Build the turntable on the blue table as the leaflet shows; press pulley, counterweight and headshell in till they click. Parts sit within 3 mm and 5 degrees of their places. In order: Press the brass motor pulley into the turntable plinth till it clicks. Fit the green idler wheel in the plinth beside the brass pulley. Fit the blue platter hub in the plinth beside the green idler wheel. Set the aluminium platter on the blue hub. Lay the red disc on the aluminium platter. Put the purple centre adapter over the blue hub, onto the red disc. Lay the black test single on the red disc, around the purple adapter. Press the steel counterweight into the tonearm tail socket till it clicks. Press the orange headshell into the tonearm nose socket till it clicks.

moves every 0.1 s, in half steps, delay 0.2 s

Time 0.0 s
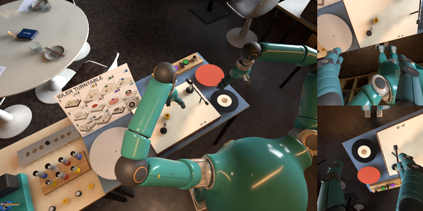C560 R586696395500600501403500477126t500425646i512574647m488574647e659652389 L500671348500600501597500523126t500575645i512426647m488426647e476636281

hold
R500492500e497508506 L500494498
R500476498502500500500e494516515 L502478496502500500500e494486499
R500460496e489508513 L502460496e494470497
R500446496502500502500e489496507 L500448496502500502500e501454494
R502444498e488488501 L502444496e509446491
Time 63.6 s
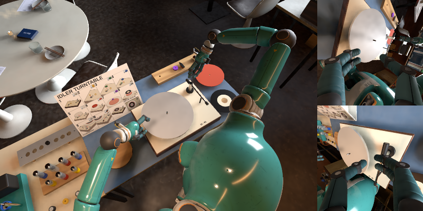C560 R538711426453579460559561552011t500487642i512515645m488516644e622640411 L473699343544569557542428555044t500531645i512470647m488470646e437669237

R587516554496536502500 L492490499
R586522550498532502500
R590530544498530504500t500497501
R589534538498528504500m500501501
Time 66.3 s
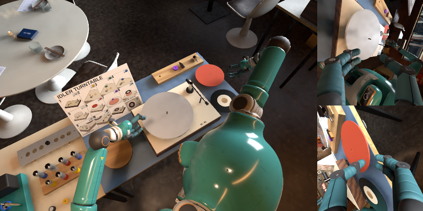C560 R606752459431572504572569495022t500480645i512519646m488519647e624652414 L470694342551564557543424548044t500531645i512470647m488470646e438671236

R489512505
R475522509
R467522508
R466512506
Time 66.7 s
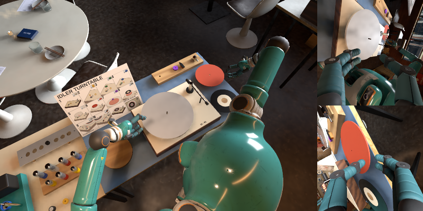C560 R604753460431572504572569495022t500480645i512519646m488519647e623653415 L470694342551564557543423548044t500531645i512470647m488470646e438671236

R468506504
R470502501
R470500501
R474500501
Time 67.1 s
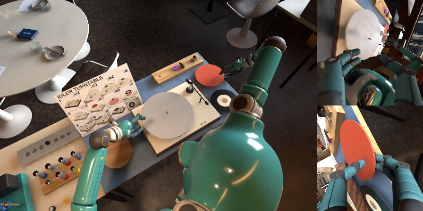C560 R597756461431572504572569495022t500480645i512519646m488519647e621654416 L470694342551564557543424548044t500531645i512470647m488470646e438671236

R484500500
R494500501
hold
hold
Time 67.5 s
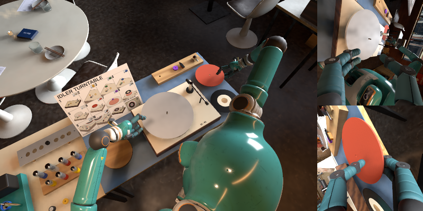C560 R592756461431572504572569495022t500480645i512519646m488519647e622653416 L470694342551564557543424548044t500531645i512470647m488470646e438671236

hold
hold
R502500500
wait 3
Rt500504500i500496500m500494500
hold
Rt500504500i500495500
Rt500504500i500495500m500500499
Rt500504500i500495500
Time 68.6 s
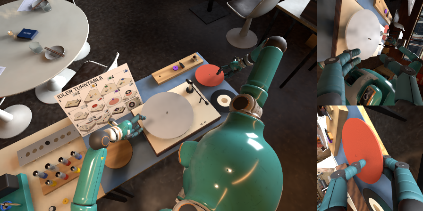C560 R592756461431572504572569495017t500482645i512517646m488516647e622653416 L470694342551564557543424548044t500531645i512470647m488470646e438671236

Rt500504500i500495500m500502500
Rt500504500i500501500
Rt500504500
Rt500510496i500491496m500492497
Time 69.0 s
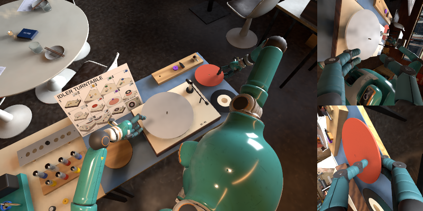C560 R592756461431572504572569495010t500487645i512513647m488515646e622653416 L470694342551564557543424548044t500531645i512470647m488470646e438671236

Rt500519490i500479491m500483493
Rt500526483i500472486m500476488
Ri500475487m500480490
R502500498500500502500t500525484i500475487m500480490
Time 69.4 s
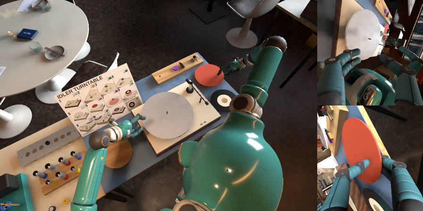C560 R592756461431572504572570495004t500491644i512512646m488513646e622653416 L470694342551564557543424548044t500531645i512470647m488470646e438671236

R502498498501500510500i500475488m500480491
R502496500500500516500t500524486
R502494502502500520500
R502492502503500522500e489528511
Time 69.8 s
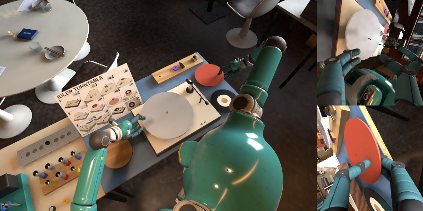C560 R592755461427569505568573495001t500493643i512510646m488511645e621654417 L470694342551564557543423548044t500531645i512470647m488470646e438671236

R502490502503500522500e495530509
R502490500501500522500e501532506
R500488500501500522500t500526484i500479489m500483492e502530504 L500498500
R502486500501500522500e500528502
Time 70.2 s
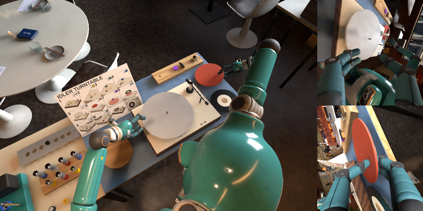C560 R593753461417556506556583496000t500492644i512507645m488509644e619660419 L470694342551564557543423548044t500531645i512470647m488470646e437671236

R500486500503500522500e502530504
R500486500503500524500e508532499
R502482500501500524500
R502466498501502524500t500527483i500481491m500486494
